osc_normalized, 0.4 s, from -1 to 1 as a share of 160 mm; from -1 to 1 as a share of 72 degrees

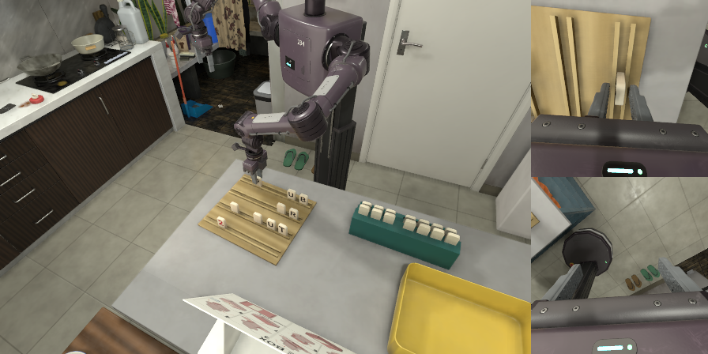R 354 -372 389, 0 0 -100, 0 -100 0, 110. L 396 72 53, 0 0 -100, -91 -42 0, 28. Base. Camera 826 894 943, -36 -63 -69, -83 55 -6

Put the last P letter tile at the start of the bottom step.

[0.000, 0.000, 0.000, 0.000, 0.000, 0.000, -1.00, -0.003, 0.001, -0.016, 0.000, 0.000, 0.000, 0.49, 0.000, 0.000, 0.000]
